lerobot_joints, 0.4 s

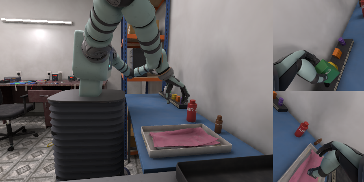R joints 110 95 -126 141 52 -57 106, 402 -288 151, 0 0 -100, 100 1 0, 49, tips 12 9 104, 18 70 105, 4 70 105. L joints 39 48 -16 103 78 -95 43, 552 258 146, 0 0 -100, -94 33 1, 25, tips 13 -18 105, 18 -56 105, 3 -56 106. Torso joints 240. Base. Camera 187 -861 308, 8 98 -19, 100 -8 1
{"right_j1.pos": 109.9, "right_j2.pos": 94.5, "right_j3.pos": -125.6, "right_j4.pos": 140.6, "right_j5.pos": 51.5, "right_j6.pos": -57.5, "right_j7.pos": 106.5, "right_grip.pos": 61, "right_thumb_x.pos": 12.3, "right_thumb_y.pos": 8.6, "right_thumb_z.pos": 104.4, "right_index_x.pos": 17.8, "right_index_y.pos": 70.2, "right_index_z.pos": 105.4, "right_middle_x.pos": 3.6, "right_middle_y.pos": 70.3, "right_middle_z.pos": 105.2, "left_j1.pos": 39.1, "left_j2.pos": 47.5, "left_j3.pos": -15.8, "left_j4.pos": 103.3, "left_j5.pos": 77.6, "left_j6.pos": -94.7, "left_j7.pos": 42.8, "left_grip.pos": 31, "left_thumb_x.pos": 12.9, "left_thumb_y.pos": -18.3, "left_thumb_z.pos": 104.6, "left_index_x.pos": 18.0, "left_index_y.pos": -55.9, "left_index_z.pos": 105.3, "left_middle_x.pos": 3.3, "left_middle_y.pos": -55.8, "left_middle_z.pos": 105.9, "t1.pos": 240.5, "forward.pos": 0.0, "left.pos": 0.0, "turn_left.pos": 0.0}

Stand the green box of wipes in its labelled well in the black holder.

{"right_j1.pos": 109.8, "right_j2.pos": 94.4, "right_j3.pos": -125.6, "right_j4.pos": 140.5, "right_j5.pos": 51.4, "right_j6.pos": -57.4, "right_j7.pos": 106.6, "right_grip.pos": 61, "right_thumb_x.pos": 12.4, "right_thumb_y.pos": 9.1, "right_thumb_z.pos": 104.4, "right_index_x.pos": 17.7, "right_index_y.pos": 70.4, "right_index_z.pos": 105.4, "right_middle_x.pos": 3.6, "right_middle_y.pos": 70.5, "right_middle_z.pos": 105.2, "left_j1.pos": 36.5, "left_j2.pos": 50.0, "left_j3.pos": -12.0, "left_j4.pos": 99.3, "left_j5.pos": 73.9, "left_j6.pos": -93.4, "left_j7.pos": 45.9, "left_grip.pos": 12, "left_thumb_x.pos": 14.9, "left_thumb_y.pos": -31.3, "left_thumb_z.pos": 101.6, "left_index_x.pos": 17.7, "left_index_y.pos": -48.4, "left_index_z.pos": 103.5, "left_middle_x.pos": 3.5, "left_middle_y.pos": -49.8, "left_middle_z.pos": 104.0, "t1.pos": 241.0, "forward.pos": 0.0, "left.pos": 0.1, "turn_left.pos": 0.0}
